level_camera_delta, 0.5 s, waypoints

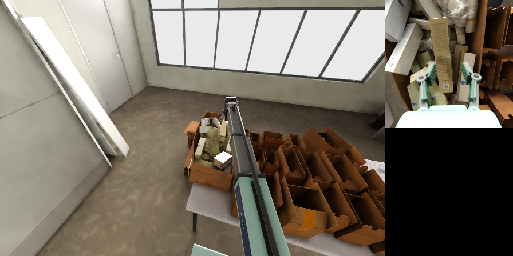R 265 670 857, 7 96 26, 96 0 -27, 58. Base. Camera 974, 0 64 77, 100 0 0

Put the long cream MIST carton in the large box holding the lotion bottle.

R495530311506514498500 B500500500
